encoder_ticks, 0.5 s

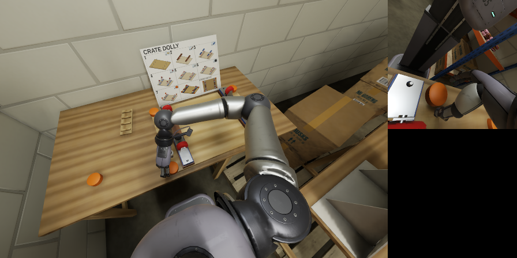R joints 83 40 85 116 -63 -74 -78, 305 0 64, 1 0 -100, -85 53 -1, 64, tips 12 1 104, 20 78 105, 6 78 105, -8 34 55. Torso joints 732. Base. Head -23 57. Camera 115 -29 591, 50 -21 -84, -39 -92 0
2996,2501,3016,3373,1333,1208,1163,64,12,1,104,20,78,105,6,78,105,-8,34,55,732,0,0,2048,1788,2699

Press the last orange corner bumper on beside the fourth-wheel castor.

3026,2311,3042,3252,1289,1346,1459,64,12,1,104,20,77,105,6,78,105,-8,34,55,737,0,0,2048,1788,2699
